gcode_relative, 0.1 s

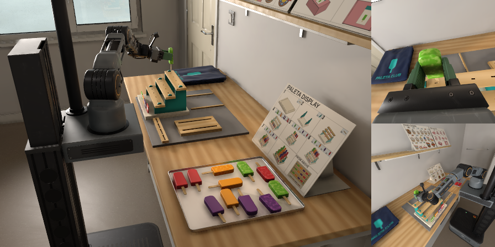R 423 579 269, 97 -1 -26, 0 -100 2, 39. Base. Camera 67 -1210 775, 22 87 -45, 97 -25 -1

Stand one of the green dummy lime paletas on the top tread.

G91 G1 X0.1 Y0.5 Z-0.1 A0.0 B0.0 C0.0 S29.2
